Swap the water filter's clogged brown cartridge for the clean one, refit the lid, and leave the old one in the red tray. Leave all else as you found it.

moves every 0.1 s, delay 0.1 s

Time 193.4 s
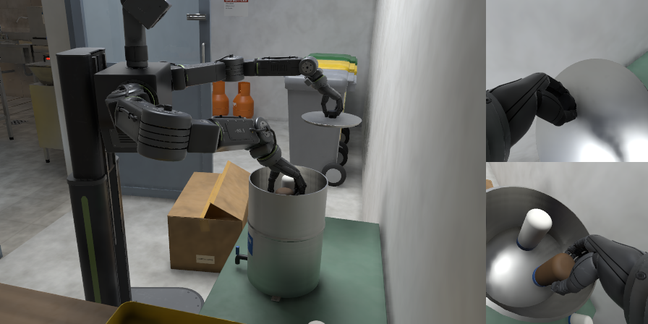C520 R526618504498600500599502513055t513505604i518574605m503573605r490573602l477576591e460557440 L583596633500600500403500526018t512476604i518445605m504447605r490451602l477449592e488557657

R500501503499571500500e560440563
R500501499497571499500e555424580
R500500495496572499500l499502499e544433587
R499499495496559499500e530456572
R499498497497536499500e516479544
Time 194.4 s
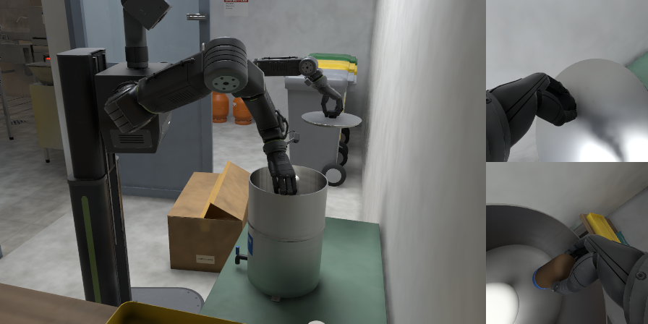C520 R527619504500600500529500404055t513505604i518573605m503573605r490573603l477572593e486530477 L583596634500600500403500526018t512476604i518445605m504447605r490451602l477449592e488557657

R499499499500498500500t500505500i500496500m500495500r500496500l499499499e500497503
R499499499500496500500l499499499e500494505
R498499499500495500500t500505500i500495500m500495500r500496500l500500499e499492506
R499499499500494500500t499500500i500495500m500495500r500495500l500502498e498492504
R499499499500490500500t500499500i500495500l499502498
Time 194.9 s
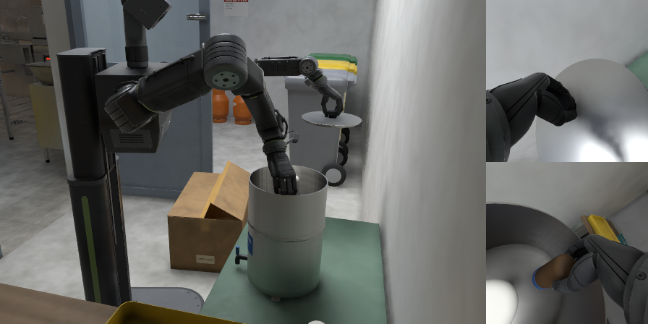C520 R527619504500600500532500405048t513508604i518569605m503569605r490569603l478568593e486528478 L583596634500600500403500526018t512476604i518445605m504447605r490451602l477449592e488557657

R499499499500485500500t500517498i500493499m500496499r500495500l499498498
R498499500500476500500t502536492i500485498m500493498l499496498
R499499500500467500500t504547483i499478495m500489497
R499498499501454500500t503543485l500499500e480507461
R499498498501443500500t503539487m501487497r500497500l500497500e470521442
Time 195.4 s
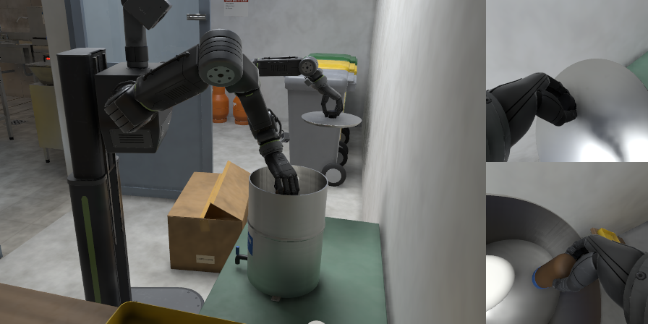C520 R526619504500600500558500418043t513511605i518567605m503567605r490563603l477565591e483526475 L583596634500600499403500526018t512476604i518445605m504447605r490451602l477449592e488557657

R499498498501436500500t502533490i500481496m502488497e460538428
R499498499501433499500t501526493i500485497m502491498e453549429
R499498499501434499500t500519497i500489499m501493499e452553439 Lt503482494
R499498499501435499500t499513498i499492499m501495499e457547455
R499498498501439499500t499509499i499494499m501496499e470533473
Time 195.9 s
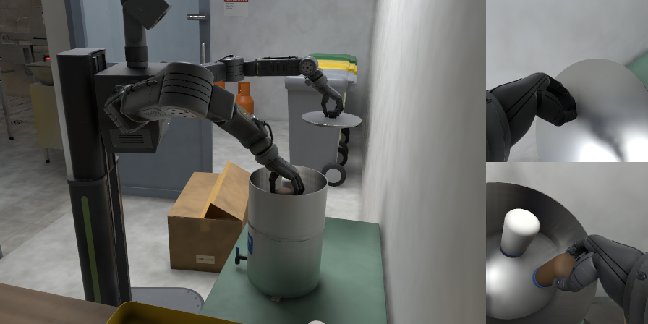C520 R526619504498600500600502499044t513511605i518568605m503567605r490561603l477562591e466541448 L583596633500600500403500526018t512476604i518445605m504447605r490451602l477449592e488557657

R499498498501444499500t499507499i499494499e483521486
R500497498501447499500t499511499i500491499m500494499e494520493
R500497499501447499500t499519497i500487499m500492499e503524498
R500497499502445500500t500529493i499482497m500489498
R499497499502441500500t500531492i499481497
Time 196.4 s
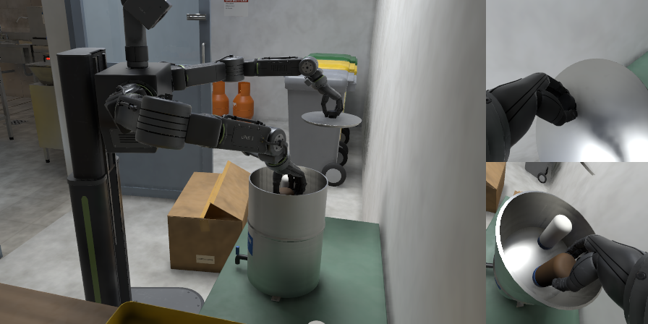C520 R526619504499600498565502576044t514511605i518569605m503568605r490561603l477562591e458553440 L583596634500600500403500526018t513476604i518445605m504447605r490451602l477449592e488557657

R500496500502436500500t499528493
R500496500502434500500t499526493i499481497e541506527
R499496501502435501500t498522495i499484498e544502533
R499496501502453501500t498519496i499486498m501490498e533499527
Rt497517497i499487499r500498499
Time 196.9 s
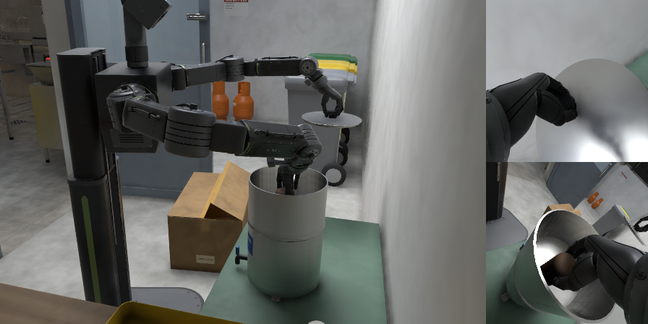C520 R526619504500600499475501597043t514512605i518569605m502568606r490561603l477562591e471558448 L583596633500600500403500526018t513476604i518445605m504447605r490451602l477449592e488557657

R499496500500492500500t497516497i499488499m501491498
Rt497515497m501492498r500499499
hold
Rt498518497i499486498m501491498r500499500
Rt499522496i499485498m501490498
